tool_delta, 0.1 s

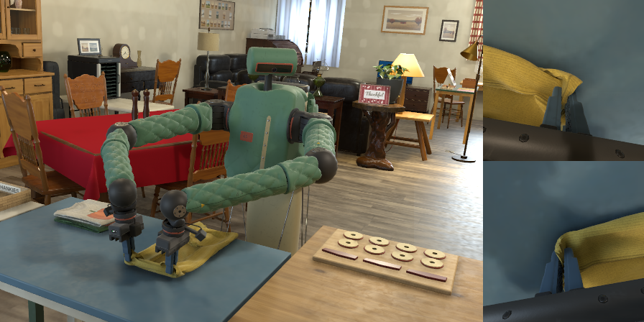R -304 710 1474, 11 99 1, 44 -6 90, 5. L -168 710 1409, -5 99 10, -45 6 -89, 8. Base. Camera 746, 2 25 97, 100 -6 0

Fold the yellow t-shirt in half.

R499506484503501500495 L499494484497500500501 B500500500
